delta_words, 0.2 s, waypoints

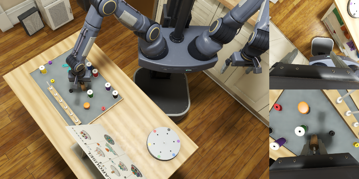R -234 1121 592, 0 100 0, -100 0 -3, 25. L 513 890 560, 0 100 0, -100 0 -1, 110. Base. Camera 1185, 4 89 45, 100 -5 0

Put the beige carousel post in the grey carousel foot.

R up 26 tipaway 0 close 25 L right 0 B500500500
